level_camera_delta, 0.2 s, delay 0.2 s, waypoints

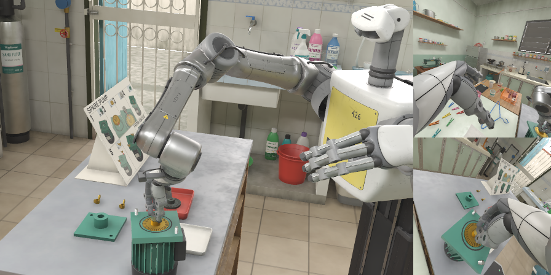R -83 642 1065, 0 100 0, -39 0 92, 17, tips 16 33 134, 26 66 135, 7 66 135, -11 45 62. L 221 329 733, -67 62 40, 69 32 65, 104, tips 9 10 133, 25 -112 135, 7 -113 135, -11 -113 131. Base. Camera 818, 2 38 93, 100 -6 0

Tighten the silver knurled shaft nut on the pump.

R499499500500605500485t501518495i499493497m500493497r500500500 L499500500500500500500 B500500500
